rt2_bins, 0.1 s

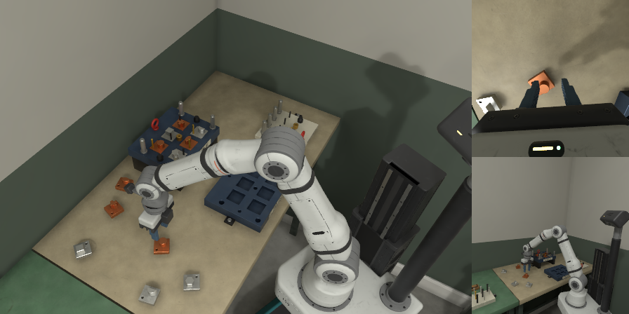R 375 -401 56, 0 0 -100, -89 -46 0, 41. Base. Camera 651 253 1142, -44 -51 -74, -79 61 4

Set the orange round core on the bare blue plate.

0 128 130 128 128 128 128 160 128 128 128
